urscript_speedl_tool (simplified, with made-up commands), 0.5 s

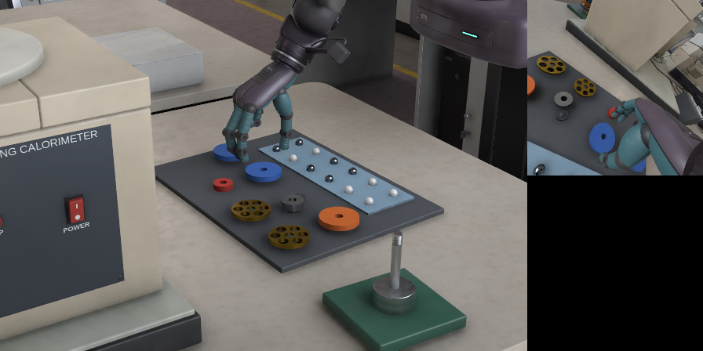R -5 566 1302, 0 100 0, -85 0 -52, 66, tips 15 7 124, 24 88 126, 6 87 125, -10 40 66, -22 39 60. Base. Camera 631, 0 43 90, 100 1 0

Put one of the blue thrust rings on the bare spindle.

speedl(in_tool([0.001, 0.001, 0.050, 0.00, 0.00, 0.00]), a=5)
rq_move(81)
set_thumb([0.000, 0.000, 0.000])
set_index([0.000, 0.000, 0.000])
set_middle([0.000, 0.000, 0.000])
set_ring([0.000, 0.000, 0.000])
set_little([0.000, 0.000, 0.000])
set_base([0.000, 0.000, 0.000])
